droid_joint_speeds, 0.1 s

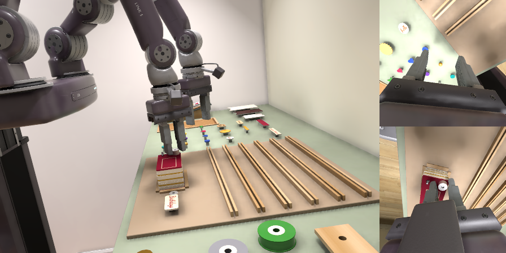R joints -9 12 58 94 -1 16 -104, 364 -144 78, 1 0 -100, 92 40 1, 25. L joints -23 54 -9 109 0 26 151, 446 30 104, 0 0 -100, -78 -62 0, 57. Torso joints 752. Base. Camera 369 -836 292, 5 97 -23, 99 -9 -12

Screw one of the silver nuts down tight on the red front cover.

[0.00, 0.00, 0.00, 0.00, 0.00, 0.00, 0.00, 1.00, 0.00, 0.00, 0.00, 0.00, 0.00, 0.00, 0.00, 0.39, 0.000, 0.000, 0.000, 0.00]
